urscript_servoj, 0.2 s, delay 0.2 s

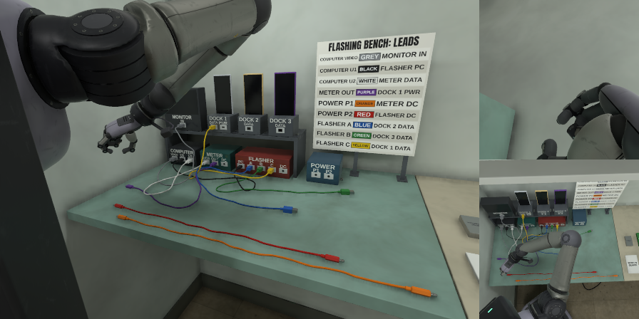R joints 127 53 31 124 -10 -23 -126, 392 -42 162, 35 33 -88, -38 91 18, 12, tips 14 22 91, 14 56 91, 6 37 62, -8 34 56. Torso joints 810. Base. Camera -330 -268 362, 94 -13 -33, -16 -99 -5
servoj([2.2089, 0.9335, 0.5422, 2.1688, -0.1718, -0.3943, -2.2047])
rq_move(217)
set_thumb([0.014, 0.022, 0.091])
set_index([0.014, 0.056, 0.091])
set_middle([0.006, 0.037, 0.062])
set_ring([-0.008, 0.034, 0.056])
set_torso([0.810])
set_base([0.000, 0.000, 0.0000])

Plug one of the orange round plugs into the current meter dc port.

servoj([1.8768, 1.0351, 0.8901, 2.2137, -0.7197, -0.7245, -2.0661])
set_middle([0.005, 0.037, 0.062])
set_ring([-0.008, 0.034, 0.055])
set_torso([0.808])
set_base([0.000, 0.000, -0.0002])
